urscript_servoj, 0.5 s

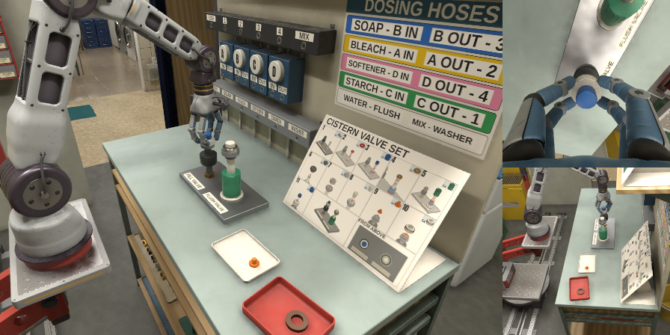R joints -11 17 108 0 55 166, 775 95 166, 0 0 -100, -90 -43 0, 31, tips 19 -23 147, 18 24 147, -18 24 146, -18 -24 147. Torso joints 386. Camera 350 -830 621, 47 73 -49, 84 -54 0
servoj([-0.1958, 0.2957, 1.8849, -0.0060, 0.9592, 2.8919])
rq_move(192)
set_thumb([0.019, -0.023, 0.147])
set_index([0.018, 0.024, 0.147])
set_middle([-0.018, 0.024, 0.146])
set_ring([-0.018, -0.024, 0.147])
set_torso([0.386])

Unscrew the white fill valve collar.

servoj([-0.1962, 0.2969, 1.8848, -0.0064, 0.9599, 2.8777])
rq_move(232)
set_thumb([0.018, 0.012, 0.127])
set_index([0.018, -0.025, 0.116])
set_middle([-0.018, -0.025, 0.115])
set_ring([-0.018, 0.024, 0.116])
